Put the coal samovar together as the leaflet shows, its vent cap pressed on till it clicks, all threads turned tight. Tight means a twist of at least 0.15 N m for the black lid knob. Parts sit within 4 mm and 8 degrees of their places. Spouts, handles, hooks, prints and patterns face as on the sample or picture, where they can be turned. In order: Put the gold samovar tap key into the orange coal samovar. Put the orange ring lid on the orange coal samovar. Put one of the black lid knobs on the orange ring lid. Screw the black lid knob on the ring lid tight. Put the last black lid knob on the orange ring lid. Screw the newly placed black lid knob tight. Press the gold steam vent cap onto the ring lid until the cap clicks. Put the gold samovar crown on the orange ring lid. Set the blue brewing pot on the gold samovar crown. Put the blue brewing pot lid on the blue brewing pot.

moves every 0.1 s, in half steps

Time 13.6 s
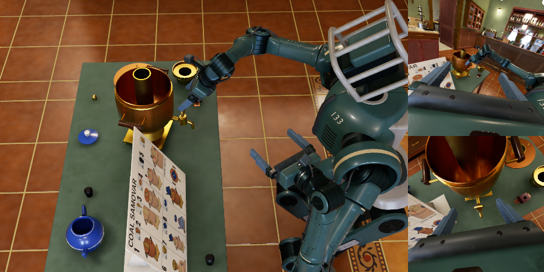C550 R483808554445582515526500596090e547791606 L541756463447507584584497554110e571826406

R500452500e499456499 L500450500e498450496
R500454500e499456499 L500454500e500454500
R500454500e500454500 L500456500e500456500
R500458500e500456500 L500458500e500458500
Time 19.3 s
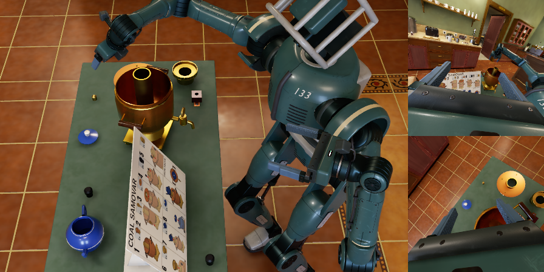C550 R420780571460584536567500574090e481755612 L540727435410507543543497590110e596798403

R498546602501540499500
R500548600500540500500
R501552599500540500500
R502556598499540499500
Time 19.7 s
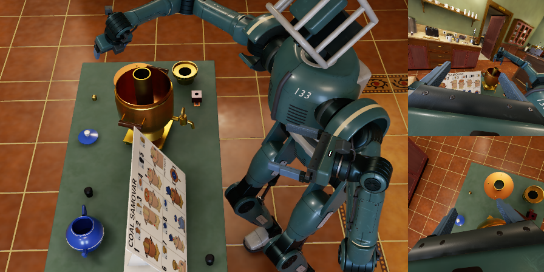C550 R420790593473585545585500552090e487758620 L540727435410507543543497590110e596798403

R504558593499540499500
R505562592497540500500
R508566586499540501500
R510572580500540500500
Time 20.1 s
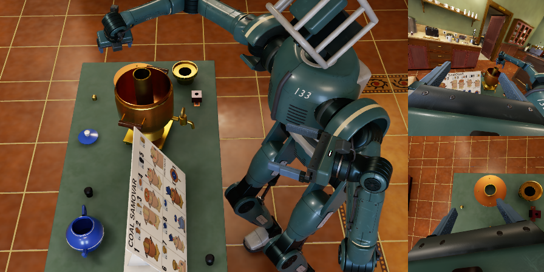C550 R421803612487586550597500525090e491761624 L540727435410507543543497590110e596798403

R513578575500540500500
R517586564499540499500
R520592554497540500500
R524600539499538501500
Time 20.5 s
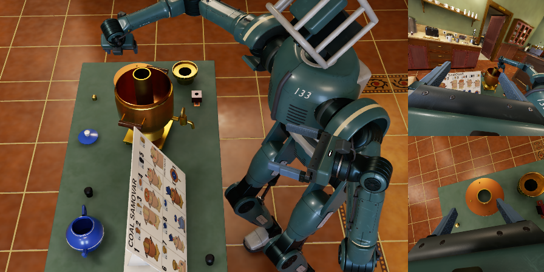C550 R424818624501586551600499500090e492764625 L540727435410507543543497590110e596798403

R525604529499536501500
R525604523499530501500
R522600523500522500500
R518582519500512500500
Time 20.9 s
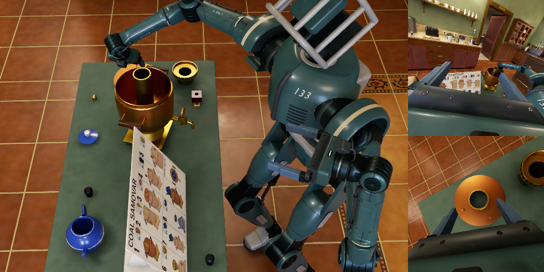C550 R429842631513587548597500474090e490769623 L540727435410507543543497590110e596798403

R512560517
R506536511
R502522507
hold
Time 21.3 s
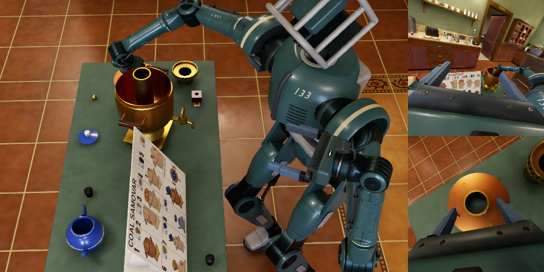C550 R431851633514587548596500472090e490772622 L540727435410507543543497590110e596798403

R500502500
hold
hold
hold
R500508506
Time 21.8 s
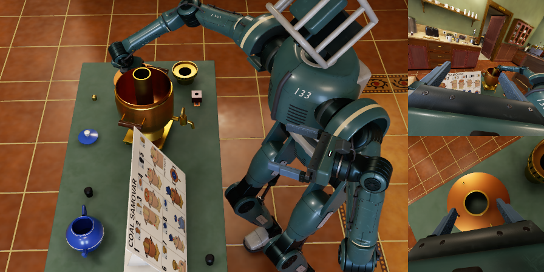C550 R431852634514587548596500472090e490772622 L540727435410507543543497590110e596798403

R500520508
R502536513e490508488
R503544514
R503538514
